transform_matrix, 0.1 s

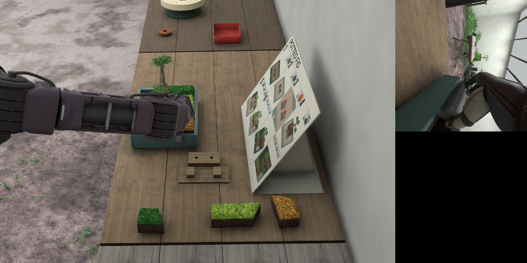R 546 -60 67, 53 51 -68, -69 72 0, 42, tips 13 2 105, 14 77 106, 6 38 53, -9 36 47, -18 35 43. Base. Camera -373 -905 957, 66 47 -59, 57 -82 -2
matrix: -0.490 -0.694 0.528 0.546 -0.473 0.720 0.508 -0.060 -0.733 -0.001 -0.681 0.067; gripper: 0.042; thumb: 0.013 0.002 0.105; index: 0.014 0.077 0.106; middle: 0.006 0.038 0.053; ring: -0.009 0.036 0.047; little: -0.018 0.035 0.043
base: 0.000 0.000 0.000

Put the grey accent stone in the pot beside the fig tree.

matrix: -0.490 -0.694 0.528 0.546 -0.473 0.720 0.508 -0.060 -0.733 -0.001 -0.681 0.068; gripper: 0.028; thumb: 0.012 0.002 0.105; index: 0.014 0.076 0.106
